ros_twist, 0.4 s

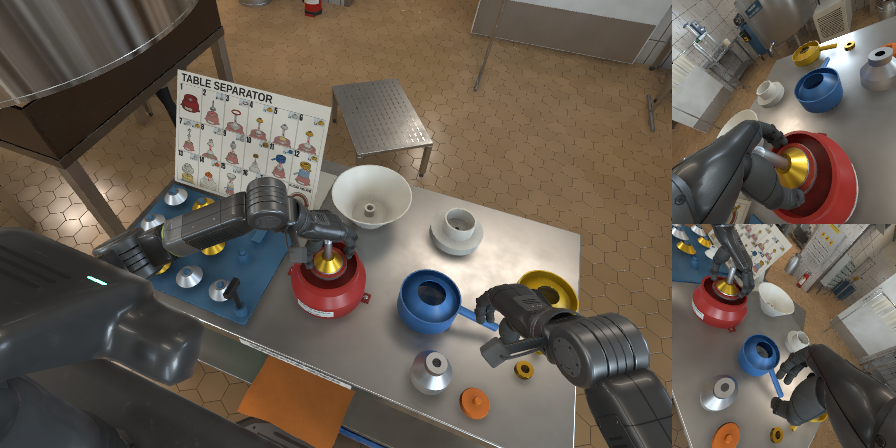R 398 -329 194, 1 0 -100, 86 50 1, 26, tips 15 26 124, 24 67 125, 7 67 125, -10 41 66, -21 40 59. L 471 -5 110, -3 -1 -100, -71 71 1, 71, tips 16 -5 125, 23 -89 126, 6 -92 126, -9 -40 65, -21 -39 59. Base. Camera 62 -188 810, 56 23 -79, 39 -92 1

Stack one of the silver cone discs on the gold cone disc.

right_twist: {linear: {x: 0.000, y: 0.000, z: 0.000}, angular: {x: 0.00, y: 0.00, z: 0.00}}
right_gripper: {position: 0.026}
right_thumb: {thumb_x: 0.000, thumb_y: 0.000, thumb_z: 0.000}
right_index: {index_x: 0.000, index_y: 0.000, index_z: 0.000}
right_middle: {middle_x: 0.000, middle_y: 0.000, middle_z: 0.000}
right_ring: {ring_x: 0.000, ring_y: 0.000, ring_z: 0.000}
right_little: {little_x: 0.000, little_y: 0.000, little_z: 0.000}
left_twist: {linear: {x: 0.000, y: -0.001, z: 0.129}, angular: {x: 0.00, y: 0.00, z: 0.00}}
left_gripper: {position: 0.070}
left_thumb: {thumb_x: 0.000, thumb_y: 0.000, thumb_z: 0.000}
left_index: {index_x: 0.000, index_y: 0.000, index_z: 0.000}
left_middle: {middle_x: 0.001, middle_y: 0.005, middle_z: 0.000}
left_ring: {ring_x: 0.000, ring_y: 0.000, ring_z: 0.000}
left_little: {little_x: 0.000, little_y: 0.000, little_z: 0.000}
cmd_vel: {linear: {x: 0.000, y: 0.000}, angular: {z: 0.000}}
